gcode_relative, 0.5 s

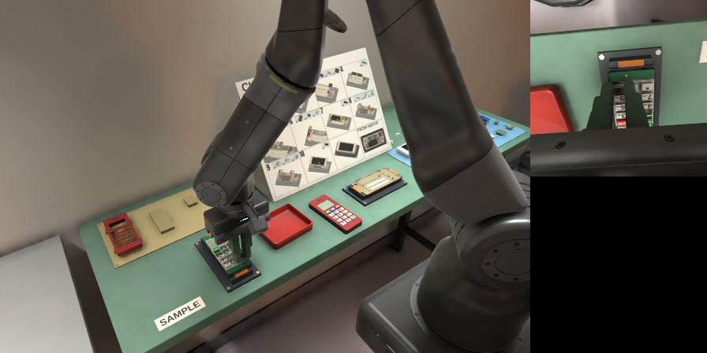R 378 232 48, 0 0 -100, -3 100 0, 11. Base. Camera -87 442 594, 70 -41 -58, -53 -85 -4

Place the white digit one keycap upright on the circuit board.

G91 G1 X1.8 Y-7.0 Z7.8 A0.0 B0.0 C0.0 S17.4
